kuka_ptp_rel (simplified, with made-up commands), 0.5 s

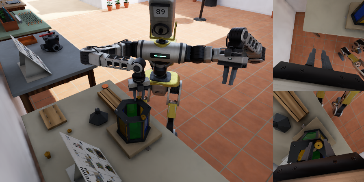R joints 103 33 -92 118 -77 90 -119, 347 -82 221, 0 0 -100, -41 91 0, 34. L joints 137 80 -93 121 -76 106 -3, 347 340 388, 39 0 -92, -65 -71 -27, 20. Torso joints 357. Base. Camera 1101 81 873, -77 -18 -62, -22 98 -1

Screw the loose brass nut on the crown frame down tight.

R: PTP_REL {A1 -1.87, A2 0.17, A3 2.03, A4 0.25, A5 -1.29, A6 1.43, A7 -24.57}
